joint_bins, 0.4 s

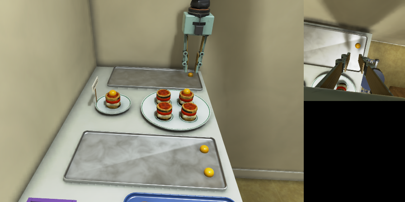R joints 57 42 102 1 37 31, 460 -646 73, 0 2 -100, -100 -3 0, 36. Torso joints 150. Camera 621 340 521, 2 -83 -55, -100 -4 3

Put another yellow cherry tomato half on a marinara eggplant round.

135 138 113 128 132 121 53 128
